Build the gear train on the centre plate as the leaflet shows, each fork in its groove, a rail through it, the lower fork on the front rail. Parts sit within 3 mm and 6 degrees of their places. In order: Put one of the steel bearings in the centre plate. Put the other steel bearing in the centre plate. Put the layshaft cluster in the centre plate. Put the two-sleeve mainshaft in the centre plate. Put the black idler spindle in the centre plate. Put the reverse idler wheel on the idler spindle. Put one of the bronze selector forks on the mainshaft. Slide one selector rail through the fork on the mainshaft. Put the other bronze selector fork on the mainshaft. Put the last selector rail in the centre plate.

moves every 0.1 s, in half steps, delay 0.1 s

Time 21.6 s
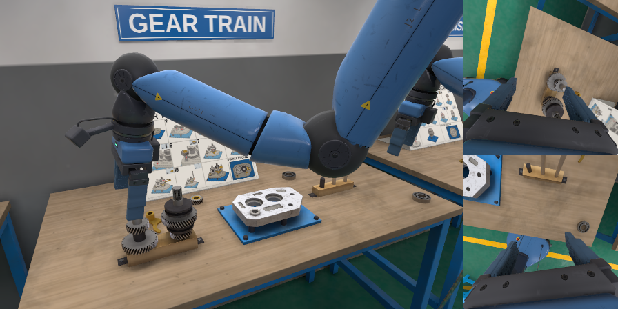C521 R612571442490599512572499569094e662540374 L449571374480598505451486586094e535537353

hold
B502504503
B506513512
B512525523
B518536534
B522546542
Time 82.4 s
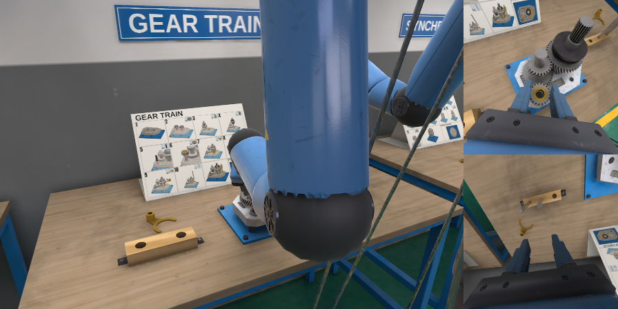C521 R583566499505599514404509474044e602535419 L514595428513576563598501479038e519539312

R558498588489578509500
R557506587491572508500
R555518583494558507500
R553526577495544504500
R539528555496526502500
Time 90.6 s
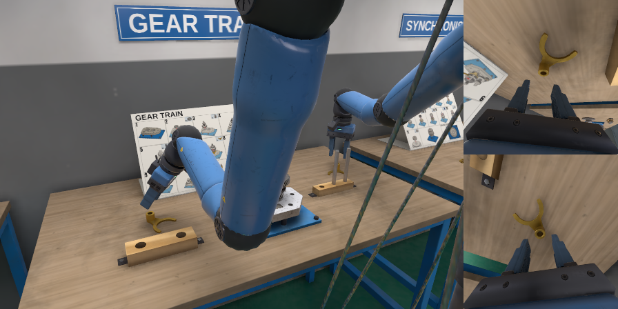C521 R605612532500600500415500553044e609546452 L438609441446583512479500402044e503576363

R499520498e501534497 L500522500e499532503
R499508498
hold
hold
hold
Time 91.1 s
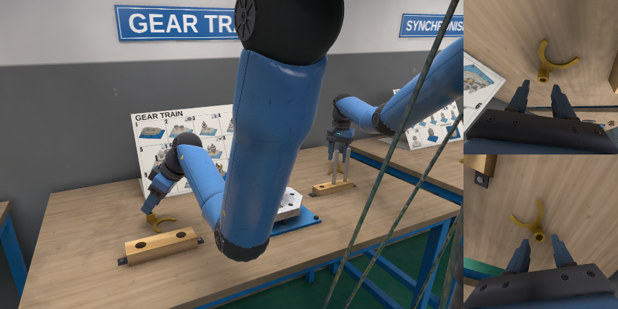C521 R605615532500600500415500553044e609553452 L438613441446583512479500402044e503582363

hold
R502508499
R502518499
R502524499
R502526499500500500460
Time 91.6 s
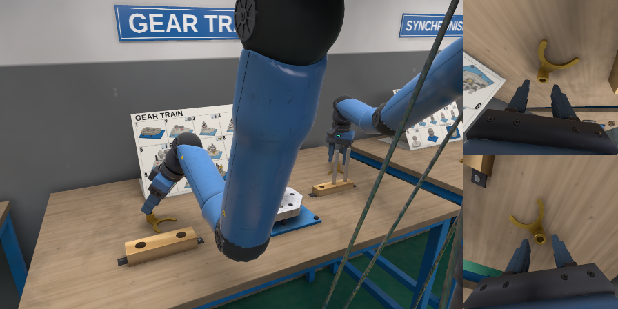C521 R605618532500600500415500553044e609552452 L438613441446583512479500402044e503582363

R502524499500500500460
R500518500503500501460
R500508500
R500502500500500500500
R500500500
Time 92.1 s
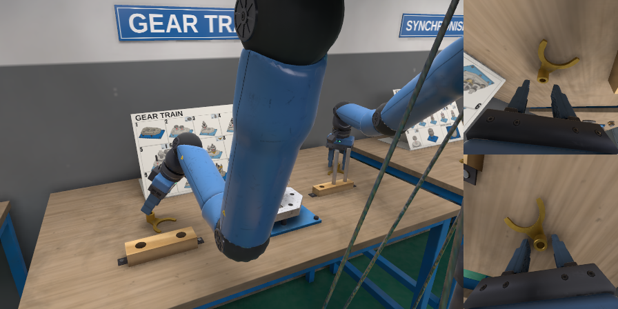C521 R605623532500600501415499553044e609552452 L438613441446583512479500402044e503582363

hold
hold
R499500498500500500465
hold
hold
R500498500
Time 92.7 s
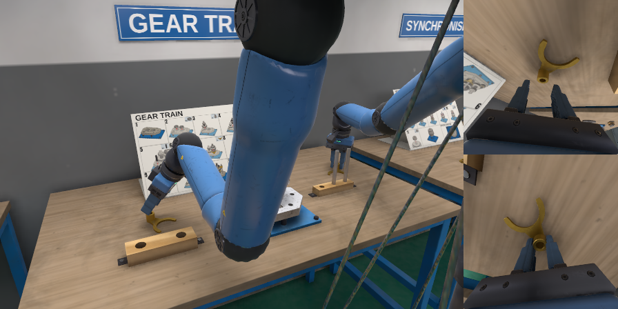C521 R605623532500600500415500553024e609552453 L438613441446583512479500402044e503582363

R500492500 L499494498
R500482500e500482500 L499482498e500482500
R500470500e500464500 L500468500e500466500
R502456499e500458500 L500460500e500458500
R501448497e499462498 L501452497e501458502
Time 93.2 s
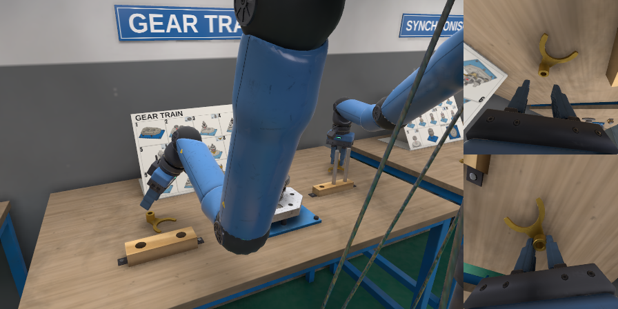C521 R605618532500600500415500553024e609548453 L438608441446583512479500402044e503578363

R500446500e499460498 L501448497e499458503
R500454500e500460500 L500454500e501460502
R499460498e500460500 L500460500e501460502
R499460498e500460500 L500460500e500460500
R500458500e500460500 L500460500e500460500
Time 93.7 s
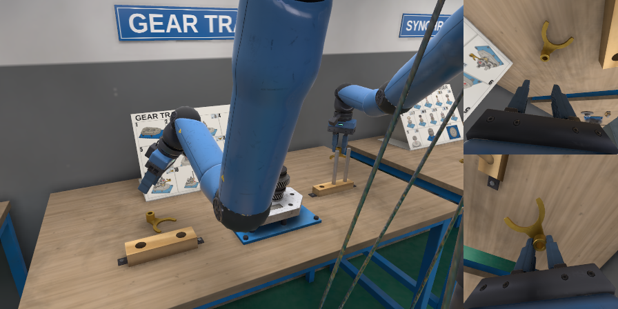C521 R605605532500600500415500553024e609537452 L438595441446583512479500402044e503567364

R502460499e500460500 L500462500e500460500
R501458497e500460500 L499460498e500460500
R499458498e500460500 L499458498e500460500
R500460500e500458500 L500460500e500460500
R500460500e501458502 L500462500e500460500
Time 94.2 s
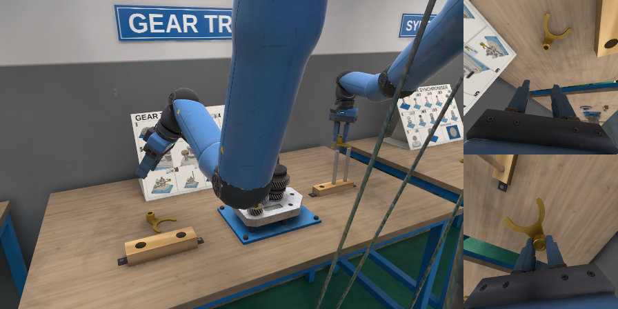C521 R605594532500600500415500553024e609526452 L438584441446583512479500402044e503556364

R500460500e500458500 L500460500e500460500
R499458498e500460500 L501460497e500460500
R499460498e500458500 L502462499e502460499
R499472498e499456503 L500472500e501460497
R500484500e499472503 L499486498e501476497
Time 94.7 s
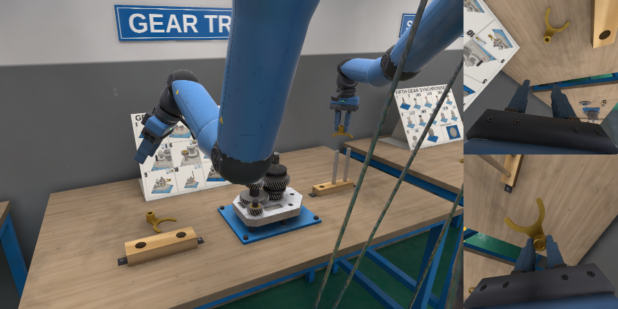C521 R605583532500600500415500553024e609515452 L438574441446583512479500402044e503544363

hold
hold
hold
hold
hold
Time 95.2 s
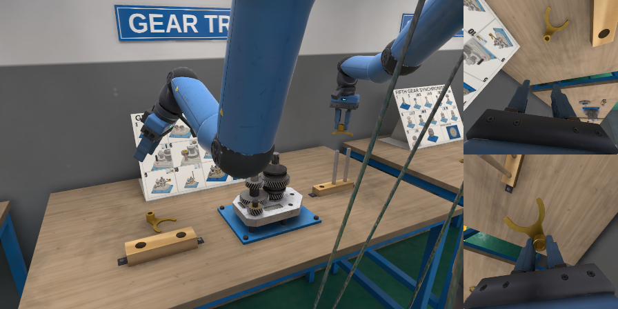C521 R605582532500600500415500553024e609511453 L438573441446583512479500402044e503541363

R500480496 L500512500498500501500
R500462489500496500500 L500528500498502501500
R495454467500484500500 L502550499
R489452444500472500500 L503568497502500499500
R485466424498456501500 L507574495502498499500
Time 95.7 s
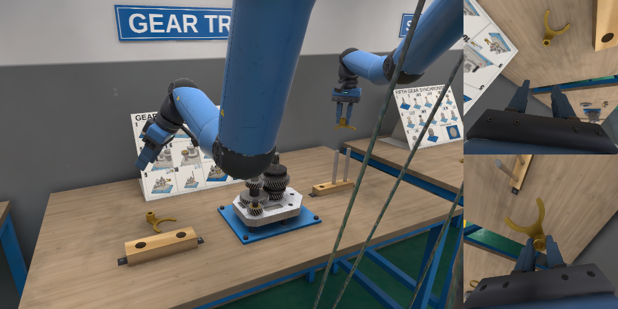C521 R604574527500600501411499545024e609516448 L438582441446583512478499402044e503542362

R483486416497442499500 L513572494
R485504415499434498500 L514566496503500501500
R486512417498432501500 L508562499
R485516419498432501500 L498566501502500499500
R484518422499432498500 L490574502
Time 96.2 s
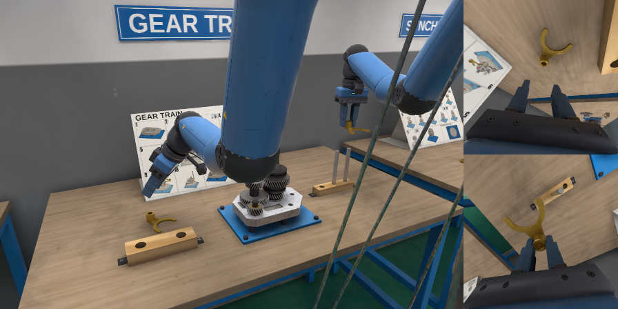C521 R600573505499600501401499489024e608532429 L440601440445583512479501402044e505542361

R484518422499434498500 L488562503500500500500
R482518423498434501500 L491540499498500501500
R482518427498434501500 L496518500
R482518427500434500500
R480518428500434500500 L500498500
